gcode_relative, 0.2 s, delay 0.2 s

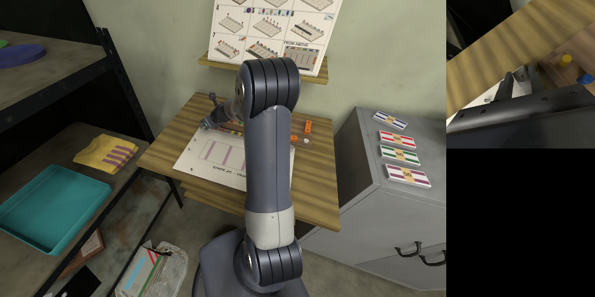R 648 39 52, 60 37 -70, 53 -85 0, 32. Base. Camera 16 131 601, 63 -18 -76, -28 -96 0

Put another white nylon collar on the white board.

G91 G1 X-13.0 Y-10.3 Z18.8 A0.3 B-0.5 C-1.5 S37.8
